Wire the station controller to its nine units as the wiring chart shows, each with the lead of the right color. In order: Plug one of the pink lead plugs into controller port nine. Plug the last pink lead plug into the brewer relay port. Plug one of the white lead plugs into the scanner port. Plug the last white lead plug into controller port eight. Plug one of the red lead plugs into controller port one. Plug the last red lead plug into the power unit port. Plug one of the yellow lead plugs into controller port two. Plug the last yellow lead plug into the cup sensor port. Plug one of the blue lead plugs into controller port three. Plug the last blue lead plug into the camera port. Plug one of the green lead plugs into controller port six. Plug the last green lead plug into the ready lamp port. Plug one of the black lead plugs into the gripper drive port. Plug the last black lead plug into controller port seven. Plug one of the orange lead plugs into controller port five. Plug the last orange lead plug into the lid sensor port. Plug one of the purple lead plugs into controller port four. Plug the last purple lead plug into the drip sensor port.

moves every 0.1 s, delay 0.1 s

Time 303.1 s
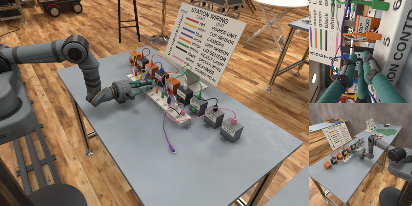C539 R495660486583512555537562431015e424594444

hold
hold
R499500500500500500513
hold
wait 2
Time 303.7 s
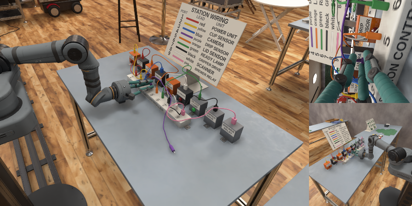C539 R495660486583512554537562431025e424594444

R500499501500499500500
hold
R495498498
R485496491
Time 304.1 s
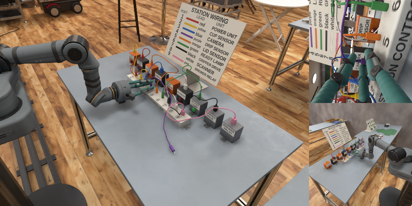C539 R495660486583512555537562431027e424593443

R476486484499499500517
R473470478498498501500
R482466474494494503500
R495474470488488505500
